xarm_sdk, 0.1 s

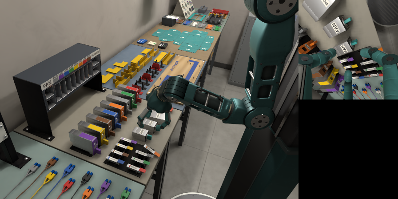R 324 -114 105, 23 -10 -97, -10 99 -13, 58, tips 0 -37 152, 32 19 152, -32 19 152. Base. Camera 395 551 684, -7 -81 -58, -100 4 7
arm.set_servo_cartesian([324.0, -114.1, 104.7, -172.4, 12.8, -172.6])
arm.set_gripper_position(334)
arm.move_thumb(0.0, -37.3, 152.5)
arm.move_index(32.4, 18.7, 152.5)
arm.move_middle(-32.4, 18.7, 152.5)
base.move(0.0, 0.0, 0.0)

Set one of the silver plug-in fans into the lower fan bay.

arm.set_servo_cartesian([324.0, -114.1, 102.7, -172.5, 12.8, -172.6])
arm.set_gripper_position(332)
arm.move_thumb(0.0, -37.1, 153.0)
arm.move_index(32.0, 18.9, 152.0)
arm.move_middle(-32.1, 18.9, 152.0)
